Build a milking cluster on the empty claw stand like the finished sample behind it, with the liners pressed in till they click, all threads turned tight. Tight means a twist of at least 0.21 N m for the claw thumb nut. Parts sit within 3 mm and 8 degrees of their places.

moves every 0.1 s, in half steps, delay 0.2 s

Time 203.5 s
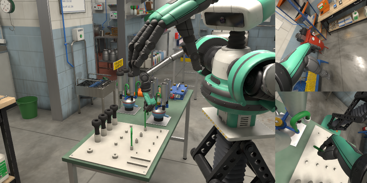C520 R511661610460589521576545454000t515541624i517553626m507544568r490541561l479540555e578562615 L514529362499600500599501512096t515512623i521394624m504394625r487393622l472396602e607527367

hold
hold
R500506500
R499514502498500499500
R501518506496500500500
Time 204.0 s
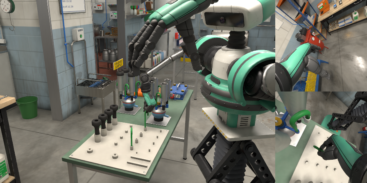C520 R511661610460589521576546454000t515541624i517553626m507544568r490541561l479540555e578562615 L514529362499600500599501512096t515512623i521394624m504394625r487393622l472396602e607527367

R503518509493500503500
R506516506495500504500
R505512503496500502500
hold
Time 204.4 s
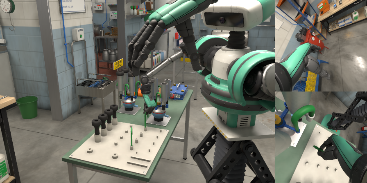C520 R511665611459589518576545452000t515541624i517553626m507544568r490541561l479540555e576563615 L514529362499600500599501512096t515512623i521394624m504394625r487393622l472396602e607527367

hold
hold
Rt500502499i500498499m500499503r500500502l500500502
Rt500499500i499500500m500499504l500499503
Rt500494500i499506500m500500504
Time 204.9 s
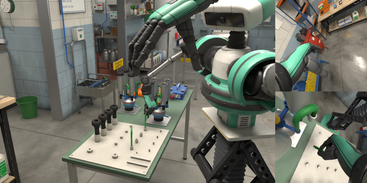C520 R511666611458589517575545452000t515541624i517553626m507544568r490541561l479540555e576563615 L514529362499600500599501512096t515512623i521394624m504394625r487393622l472396602e607527367

Rt500489500i499510500m499500503r500500502l500499502
hold
Rm500500501r500500502l500500501
Rr500500502
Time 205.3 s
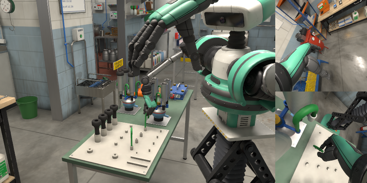C520 R511666611458589517575545452000t515536624i516558625m506543573r490541563l479539558e576563615 L514529362499600500599501512096t515512623i521394624m504394625r487393622l472396602e607527367

hold
R502496501
R504490500
R507484497502498501500
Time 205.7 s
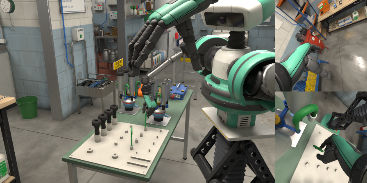C520 R511666611458589517575545452009t515530624i515563626m506543574r491541566l478539559e576563615 L514529362499600500599501512096t515512623i521394624m504394625r487393622l472396602e607527367

R510480495503494502500
R516478494507484507500
R518476495516470513500e550492504
R519480496522460517500e554492501
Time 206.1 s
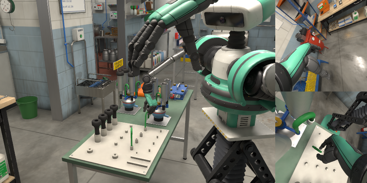C520 R513663611457588517576546455009t515530624i515563626m506543574r491541566l478539559e579562615 L514529362499600500599501512096t515512623i521394624m504394625r487393622l472396602e607527367

R517486496525454521500
R514490497521462519500
R508496498511480509500
R500498500503494502500
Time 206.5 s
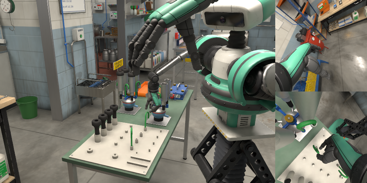C520 R516659610441579516578561486009t515530624i515563626m506543574r491541566l478539559e590559615 L514529362499600500599501512096t515512623i521394624m504394625r487393622l472396602e608527367

hold
hold
R498512499497504501500
R495522497497508501500
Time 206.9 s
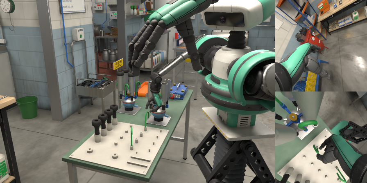C520 R516658610438577515577564493009t515530624i515563626m506543574r491541566l478539559e593558615 L514529362499600500599501512096t515512623i521394624m504394625r487393622l472396602e608527367

R491526499
R486522503
R486516503
R491512503
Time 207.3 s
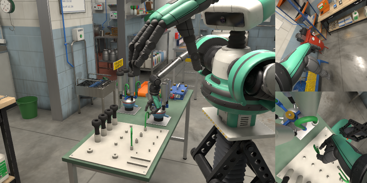C520 R515662610438577516576564489009t515530624i515563626m506543574r491541566l478539559e589559615 L514529362499600500599501512096t515512623i521394624m504394625r487393622l472396602e608527367

R496506502
hold
hold
hold
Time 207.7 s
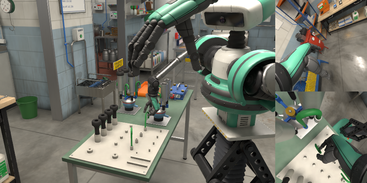C520 R513665610438577516576564489009t515530624i515563626m506543574r491541566l478539559e586560615 L514529362499600500599501512096t515512623i521394624m504394625r487393622l472396602e608527367

Rt500503500i500497500
Rt500505500i500495500
Ri500494500
Rt500504500i501494500
Rt500504500i501494500
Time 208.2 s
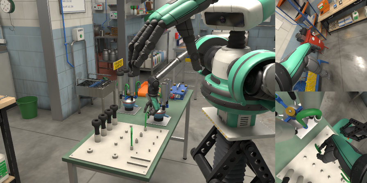C520 R513665610438577516576564489005t515532624i516561626m506543574r491541566l478539559e586560615 L514529362499600500599501512096t515512623i521394624m504394625r487393622l472396602e608527367

Rt500502500i501494500
Rt500503499i500496498m500500499
Rt500504498i500496497m500500497r499500498l501500498
R500498500t501508498i501494498r500500497
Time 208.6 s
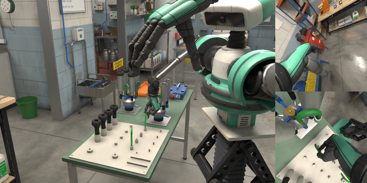C520 R513665610438577516576564489000t515535625i516556627m506543574r491541566l478539559e586560615 L514529362499600500599501512096t515512623i521394624m504394625r487393622l472396602e608527367

R500484500m500500497r500500497l501500497
R500470500t501506499m500500497r500500497
R500476500
R500490500
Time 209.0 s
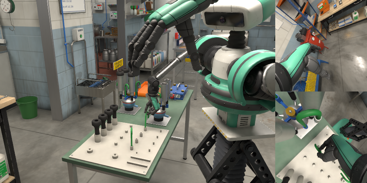C520 R513663610438577516576564489000t515536624i516556626m507544571r490540563l479539557e587560615 L514529362499600500599501512096t515512623i521394624m504394625r487393622l472396602e608527367

hold
Rr500501499l500501499
R500496500
R500474500500502500500
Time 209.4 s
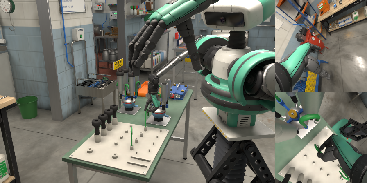C520 R513660610438577516576564489000t515535625i516555626m507544569r490540561l479539555e588559615 L514529362499600500599501512096t515512623i521394624m504394625r487393622l472396602e608527367

R503448499500504500500e534496498
R519426500501508498500e554490494
R542420501501514498500e567486489
R577438507504518498500e587480480
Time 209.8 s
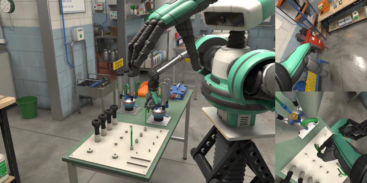C520 R513653610439577517576564487000t515535625i516555626m507544569r490541560l479540555e592559615 L514529362499600500599501512096t515512623i521394624m504394625r487393622l472396602e608527367

R605462511505522496500e601476470
R621480519505522496500e605470459
R620490528505522496500e598470452
R609490545505524496500e585470450
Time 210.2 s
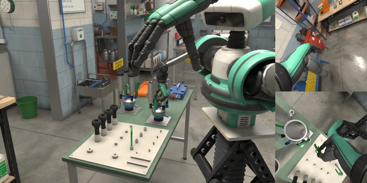C520 R531642612443578528575562479000t515535625i516555626m507544569r490541560l479540555e609555611 L514529362499600500599501512096t515512623i521394624m504394625r487393622l472396602e607527367

R596486562503526495500e557458456
R567474584503524495500e525456473
R534464598503518495500e504472491
R502460592501502498500e496494502
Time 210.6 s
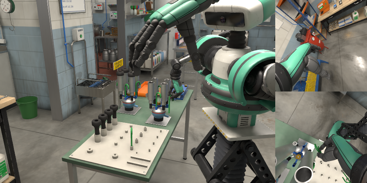C520 R554639623451578539572561468000t515535625i516555626m507544569r490541560l479540555e627548601 L514529362499600500599501512096t515512623i521394624m504394625r487393622l472396602e608527367

R485464571498490503500
R486476541498490503500
hold
R497498501503498499500
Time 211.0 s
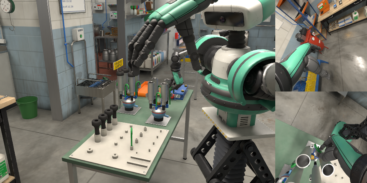C520 R554632641451578539572561467000t515535625i516555626m507544569r490541560l479540555e627545600 L514529362499600500599501512096t515512623i521394624m504394625r487393622l472396602e608527367

hold
R500500500
hold
R495504504499504502500
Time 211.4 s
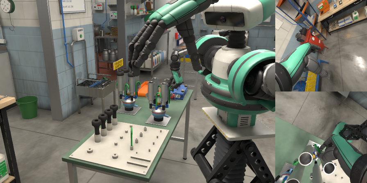C520 R553631641451578539573561469000t515535625i516555626m507544569r490541560l479540555e627545600 L514529362499600500599501512096t515512623i521394624m504394625r487393622l472396602e608527367

R491506506500508504500
R488508507500510504500
R490506505
R493504503500504500500
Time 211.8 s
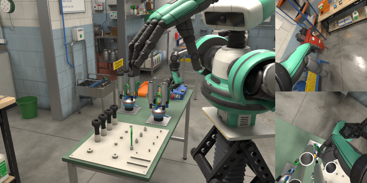C520 R552632642451577540570562466000t515535625i516555626m507544569r490541560l479540555e626545601 L514529362499600500599501512096t515512623i521394624m504394625r487393622l472396602e608527367

hold
hold
hold
hold
R500500500
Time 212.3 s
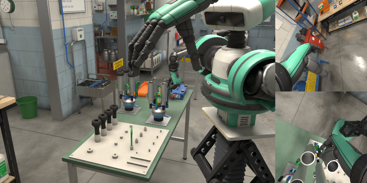C520 R551633643452577542569563464000t515535625i516555626m507544569r490541560l479540555e625546602 L514529362499600500599501512096t515512623i521394624m504394625r487393622l472396602e608527367

R500504500
R500508500
R500508500
R500506500
hold
